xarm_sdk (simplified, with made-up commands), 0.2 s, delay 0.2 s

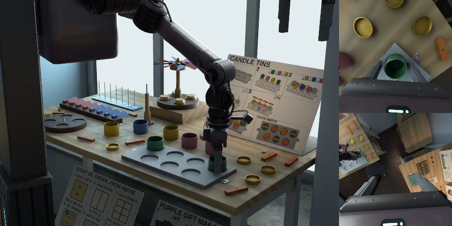R 393 -473 495, 0 0 -100, 0 -100 0, 110. L 453 -86 34, 0 0 -100, -54 -84 0, 74. Base. Camera -372 -1287 665, 46 83 -31, 88 -48 0
right.set_servo_cartesian([393.1, -472.8, 494.6, -179.9, 0.1, 0.0])
right.set_gripper_position(850)
left.set_servo_cartesian([453.0, -85.7, 33.7, -179.9, 0.1, -32.5])
left.set_gripper_position(575)
base.move(0.0, 0.0, 0.0)

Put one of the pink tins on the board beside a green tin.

right.set_servo_cartesian([393.0, -472.9, 494.6, -179.9, 0.1, 0.0])
left.set_servo_cartesian([453.0, -83.5, 63.1, -179.9, 0.1, -32.5])
base.move(0.0, 0.1, 0.0)
